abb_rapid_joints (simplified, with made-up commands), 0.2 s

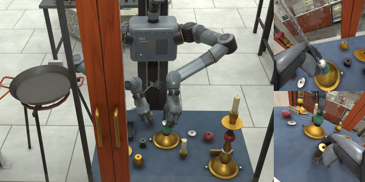R joints 53 60 -62 117 -136 56 -103, 494 -27 23, -1 31 -95, 100 8 1, 28, tips 17 24 123, 25 68 124, 6 70 124, -14 43 56. L joints 92 59 -97 114 50 -59 118, 631 55 134, 11 -30 -95, -94 -35 0, 35, tips 17 -20 123, 26 -69 124, 6 -73 125, -13 -40 61. Torso joints 521. Base. Camera 1890 -47 1314, -79 -3 -61, -1 100 -3
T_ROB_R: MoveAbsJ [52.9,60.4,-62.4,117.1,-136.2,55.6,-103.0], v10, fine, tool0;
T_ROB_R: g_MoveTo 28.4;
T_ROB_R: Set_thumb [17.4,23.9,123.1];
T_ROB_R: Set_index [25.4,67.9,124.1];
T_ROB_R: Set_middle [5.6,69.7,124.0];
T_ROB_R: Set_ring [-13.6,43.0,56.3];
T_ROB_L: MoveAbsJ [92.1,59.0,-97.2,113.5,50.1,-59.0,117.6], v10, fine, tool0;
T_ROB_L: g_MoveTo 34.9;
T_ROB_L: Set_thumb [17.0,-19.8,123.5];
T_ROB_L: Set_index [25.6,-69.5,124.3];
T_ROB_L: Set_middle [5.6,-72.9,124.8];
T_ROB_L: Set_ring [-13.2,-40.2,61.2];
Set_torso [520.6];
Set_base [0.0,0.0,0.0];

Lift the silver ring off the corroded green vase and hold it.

T_ROB_R: MoveAbsJ [52.9,60.3,-62.6,116.8,-136.0,55.6,-103.1], v10, fine, tool0;
T_ROB_R: g_MoveTo 14.0;
T_ROB_R: Set_thumb [16.4,36.9,120.1];
T_ROB_R: Set_index [24.6,62.9,122.9];
T_ROB_R: Set_middle [5.6,62.7,121.1];
T_ROB_R: Set_ring [-13.5,43.0,56.3];
T_ROB_L: MoveAbsJ [92.0,58.9,-97.3,113.3,50.2,-58.9,117.5], v10, fine, tool0;
T_ROB_L: g_MoveTo 20.5;
T_ROB_L: Set_thumb [17.9,-33.7,121.2];
T_ROB_L: Set_index [24.8,-63.9,123.3];
T_ROB_L: Set_middle [5.6,-64.2,122.5];
T_ROB_L: Set_ring [-13.2,-40.2,59.2];
